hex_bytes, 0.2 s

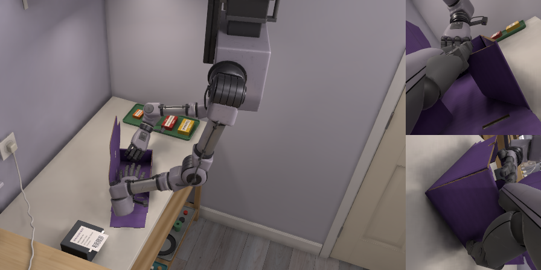R -220 1361 1449, -49 86 -14, 6 -12 -99, 3, tips 12 41 121, 21 58 125, 5 59 124, -12 61 120, -31 63 109. L -189 1374 1267, 9 86 50, 7 50 -86, 29, tips 53 -104 74, 30 -143 97, 5 -153 102, -20 -145 97, -44 -122 84. Base. Camera 1380, 5 64 77, 100 -7 0

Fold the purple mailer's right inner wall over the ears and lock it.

800800800800800800FE680080080080080080080080080080080080080080080081281B71D7FF7EF7F4B15800800800800800800800800800800800800800800800800800800
